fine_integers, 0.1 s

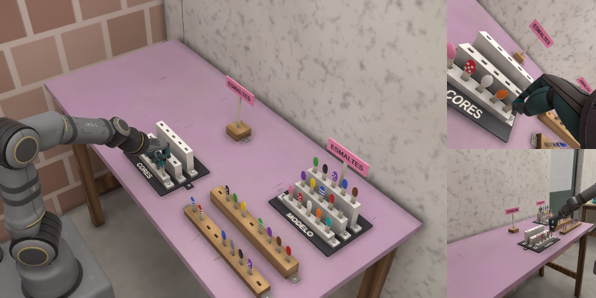R 456 128 81, 10 1 -99, 99 -7 10, 0, tips 12 33 105, 13 46 106, 6 37 55. Base. Camera -12 -828 1046, 44 61 -66, 81 -58 0
45566,12845,8125,22547,20950,1262,0,1228,3282,10460,1346,4619,10612,570,3674,5498,0,0,0

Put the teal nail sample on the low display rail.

45545,12770,7400,22551,20950,1257,35,1346,4087,10261,1457,3805,10350,567,3674,5485,-5,-26,0
